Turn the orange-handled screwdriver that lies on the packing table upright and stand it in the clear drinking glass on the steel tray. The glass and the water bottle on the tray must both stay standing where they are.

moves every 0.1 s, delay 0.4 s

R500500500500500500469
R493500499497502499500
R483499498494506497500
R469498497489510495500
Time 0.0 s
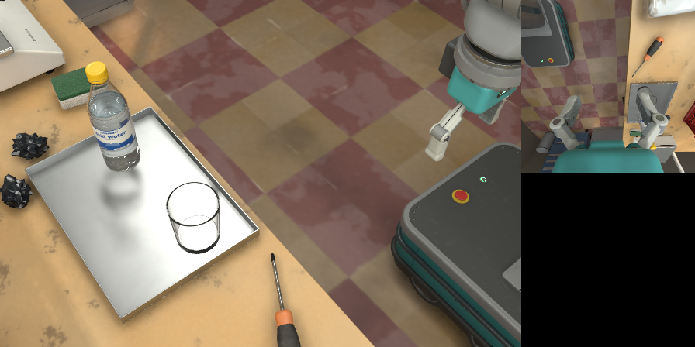C553 R550615344500600500420500440070e569567361

R457496496484514493500
R450494495481517492500
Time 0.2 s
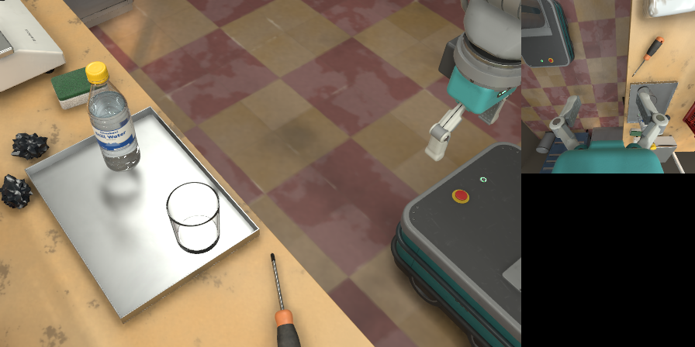C553 R550615344500600500420500440069e569567361

R449491495481517492500
R450488495481516493500
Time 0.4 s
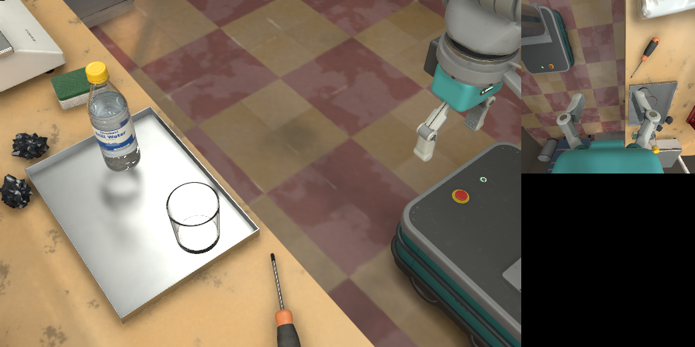C553 R545615344503600494417499445057e565567362

R450486496481515493500
R457487497484513494500
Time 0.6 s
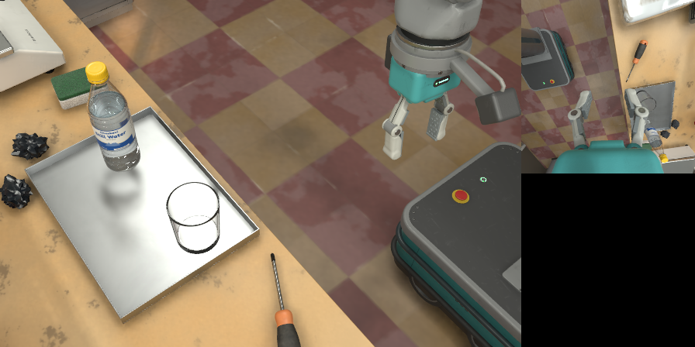C553 R535614343507598480411497455039e555566366

R467489497488510495500
R481492498493506497500
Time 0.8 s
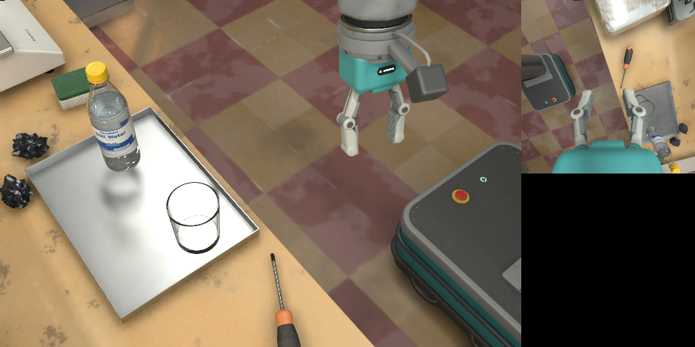C553 R523612342509593465406497467039e543567371

R493496499497503499500
hold
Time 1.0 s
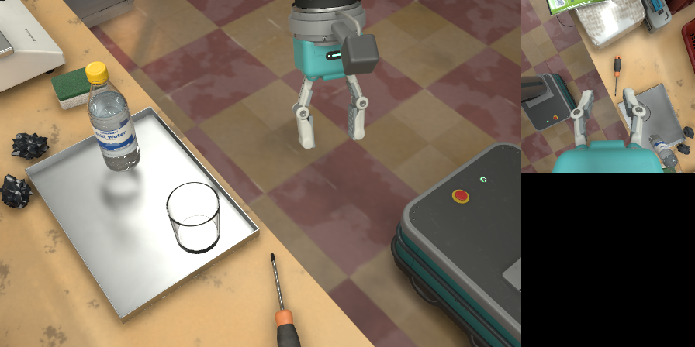C553 R513609341509587452402498478039e533567376

hold
R500500500
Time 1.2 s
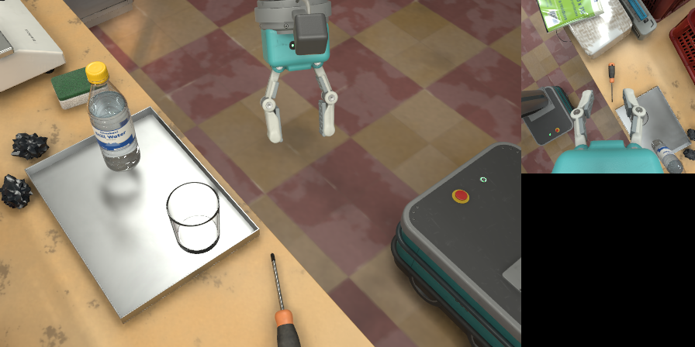C553 R507607341509583445401500485039e526567379

R500502500
R500506500e500506500
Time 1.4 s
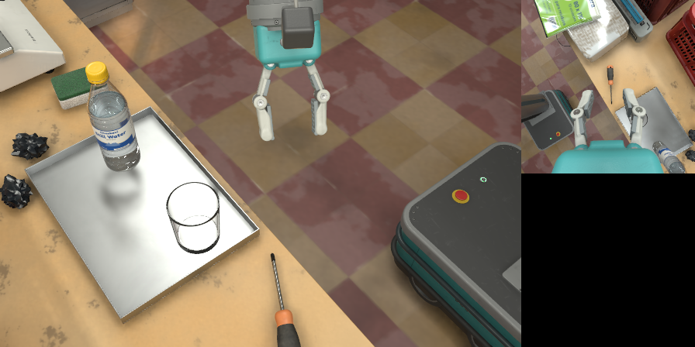C553 R506607340508582443401500486039e524567379

R500510500e500510500
R500514500e500515500
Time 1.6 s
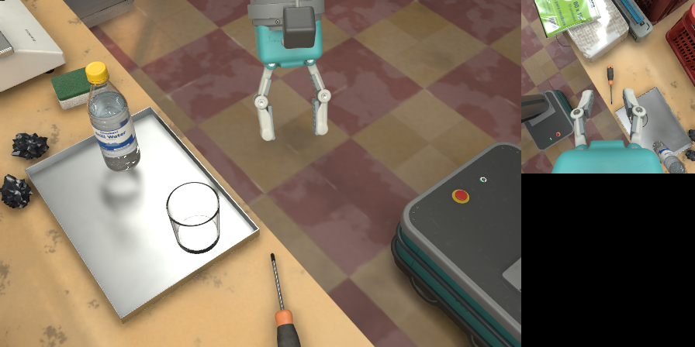C553 R506607340508582443401500486039e525567379

R500518500e500518500
R500522500e500521500
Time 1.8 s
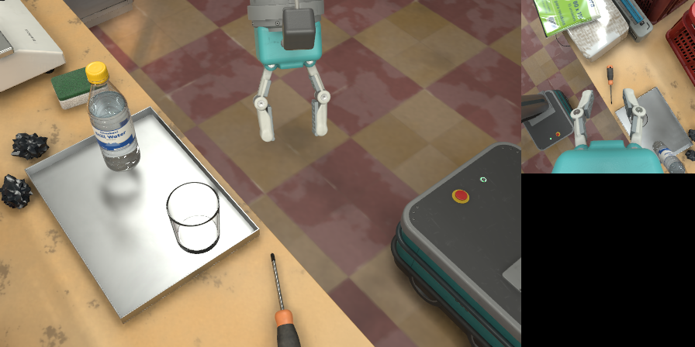C553 R506607340508582443401500486039e525567379

R500525500e500522499
R500528500e500522498
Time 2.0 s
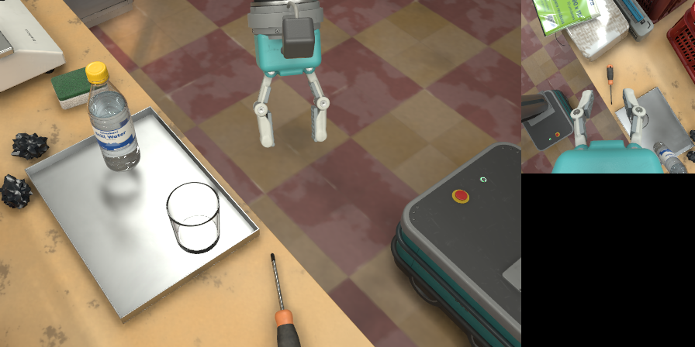C553 R506610340508582443401500486039e525569379

R500527500e500522498
R500527500e500522499
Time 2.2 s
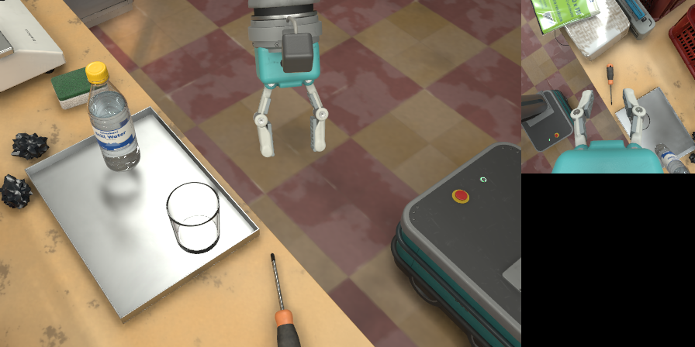C553 R506614340508582443401500486039e525573379

R500527501e500522499
R500526500e500522500
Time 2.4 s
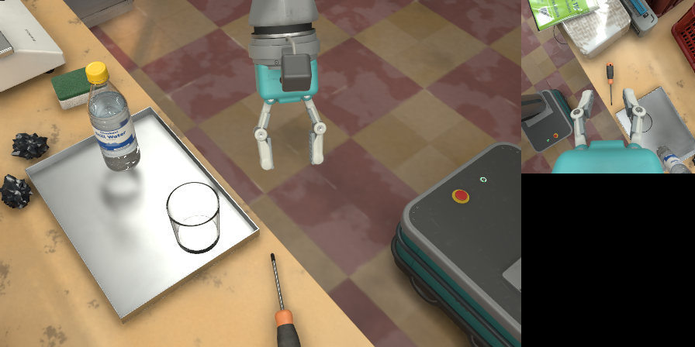C553 R506619340508583444401500486039e525578379

R500526500e500522500
R500526500e500522500
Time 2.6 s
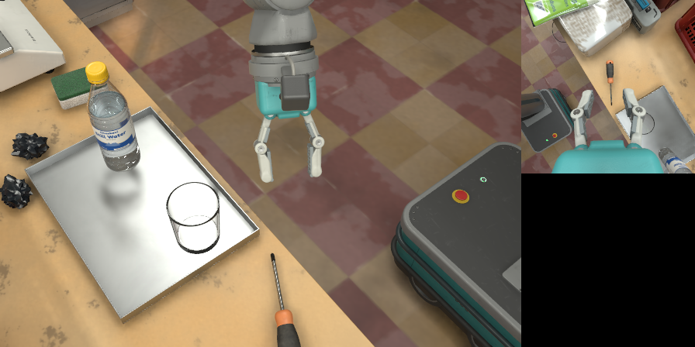C553 R506625340508583445401500486039e525583379

R500526500e500522500
R500526500e500522500
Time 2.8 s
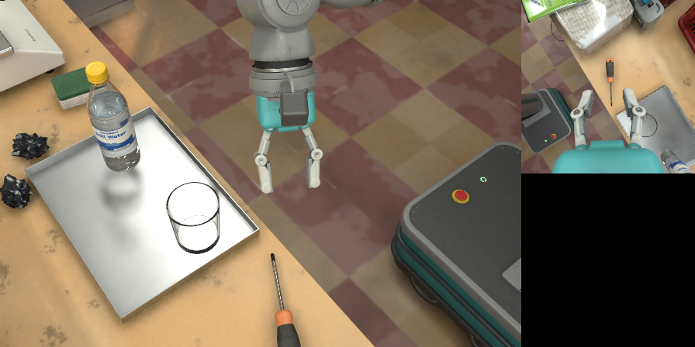C553 R506630340508583445401500486039e525588379

R500526500e500522500
R500526500e500522500
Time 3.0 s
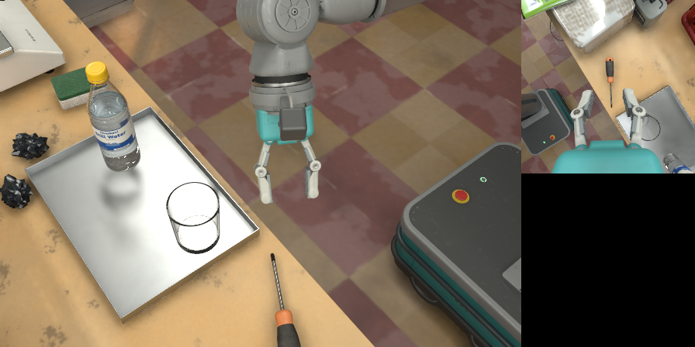C553 R506635340508583445401500486039e525593379

R500526500e500522500
R500526500e500522500
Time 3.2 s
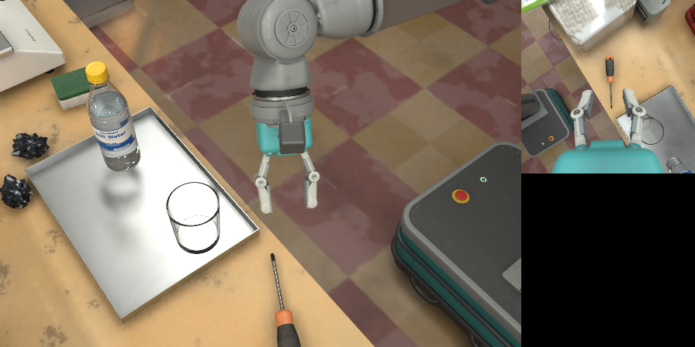C553 R506640340508583445401500486039e525598379

R500526500e500522500
R500526500e500522500
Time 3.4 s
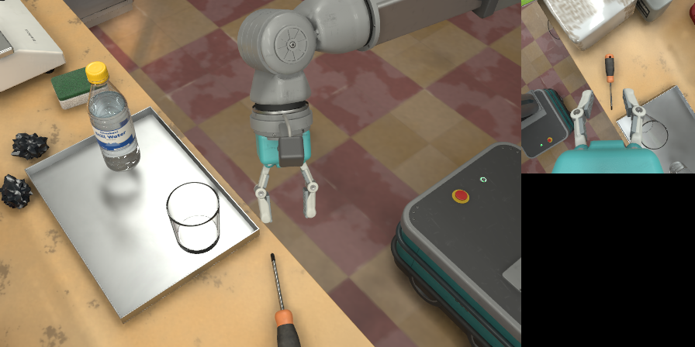C553 R506645340508583445401500486039e525603379

R500527501e500522500
R500526501e500522500
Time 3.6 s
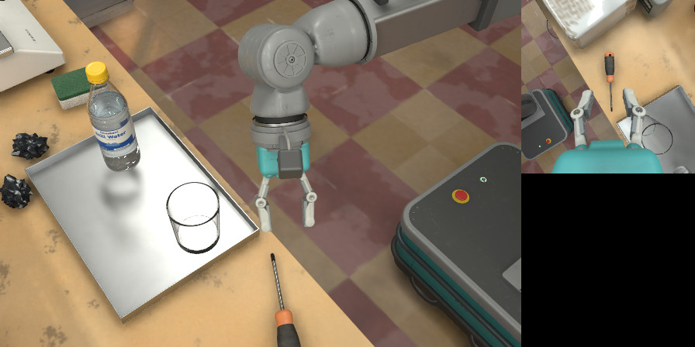C553 R506650340508583445401500486039e525608379

R500526500e500522500
R500526500e500522499
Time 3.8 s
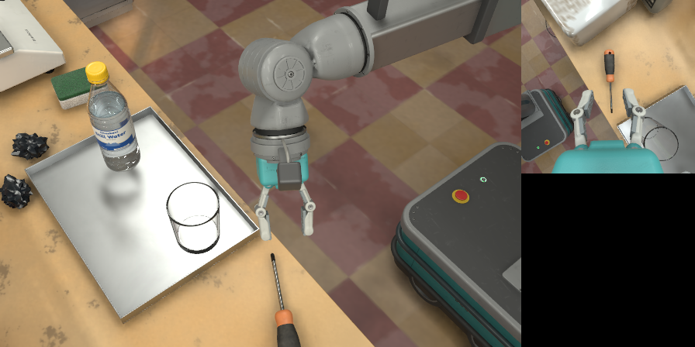C553 R506655340508583445401500486039e525613379

R500527500e500522499
R500527500e500522499
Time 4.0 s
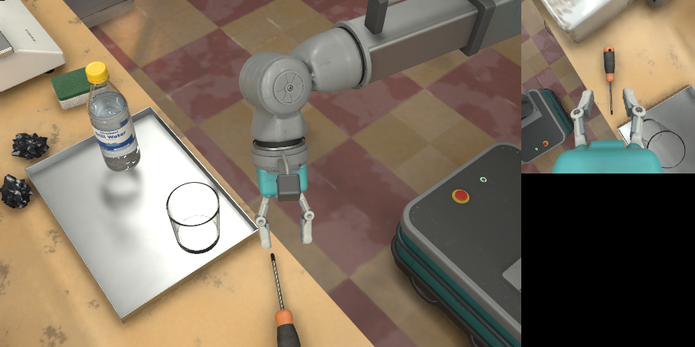C553 R506660340508583445401500486039e525618379

R500525500e500522500
R500525500e500522500
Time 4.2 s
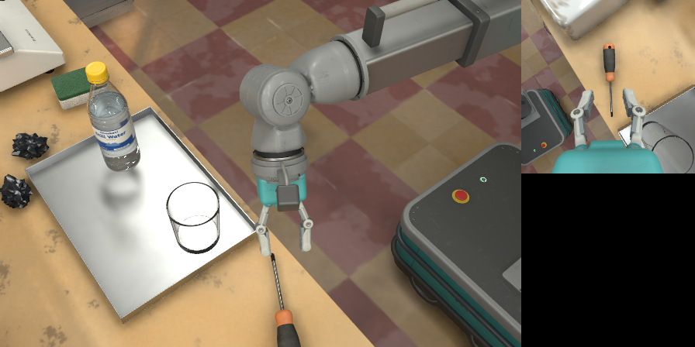C553 R506665340508583445401500486039e525623379

R500524500e500522501
R500521500e500522502
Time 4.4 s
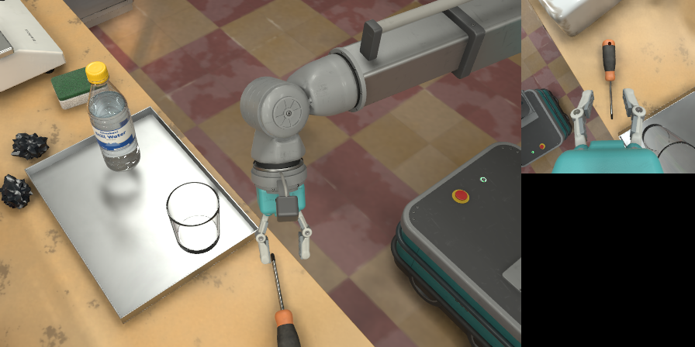C553 R506670340508583445401500486039e525628379

R500516500e500518502
R500510501e500511501
